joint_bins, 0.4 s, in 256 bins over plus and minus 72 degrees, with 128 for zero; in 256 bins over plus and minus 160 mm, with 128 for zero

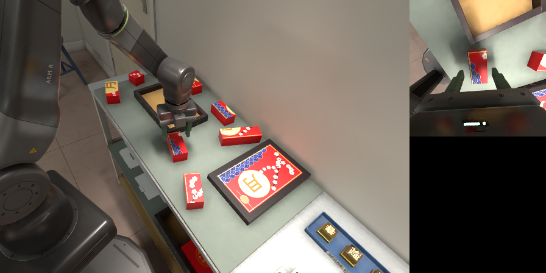R joints 1 39 102 0 39 -55, 478 -69 88, 0 0 -100, 81 -59 0, 65. Torso joints 479. Camera 54 -411 668, 60 33 -73, 57 -82 9

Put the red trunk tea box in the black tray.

128 135 129 127 119 129 151 128
